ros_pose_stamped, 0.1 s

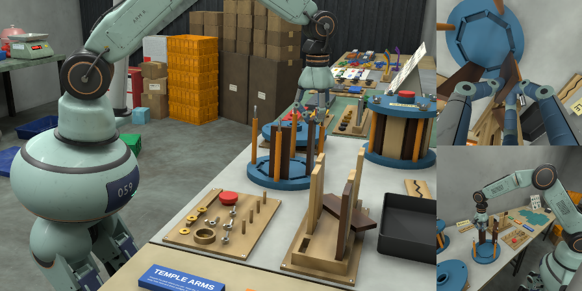R 494 282 175, 3 0 -100, 100 1 3, 4, tips 0 -15 145, 4 6 143, -5 6 143. Base. Camera 698 -905 516, -36 87 -33, 92 38 0
pose: {position: {x: 0.4942, y: 0.2818, z: 0.1749}, orientation: {x: 0.702, y: 0.712, z: 0.009, w: 0.010}}
gripper: {position: 0.0045}
thumb: {thumb_x: 0.0000, thumb_y: -0.0152, thumb_z: 0.1448}
index: {index_x: 0.0043, index_y: 0.0063, index_z: 0.1433}
middle: {middle_x: -0.0049, middle_y: 0.0062, middle_z: 0.1428}
base: {forward: 0.0000, left: 0.0000, turn_left: 0.000}

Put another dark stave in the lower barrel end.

pose: {position: {x: 0.4942, y: 0.2818, z: 0.1789}, orientation: {x: 0.702, y: 0.712, z: 0.009, w: 0.010}}
gripper: {position: 0.0389}
thumb: {thumb_x: 0.0000, thumb_y: 0.0182, thumb_z: 0.1213}
index: {index_x: -0.0285, index_y: -0.0161, index_z: 0.1064}
middle: {middle_x: 0.0267, middle_y: -0.0161, middle_z: 0.1087}
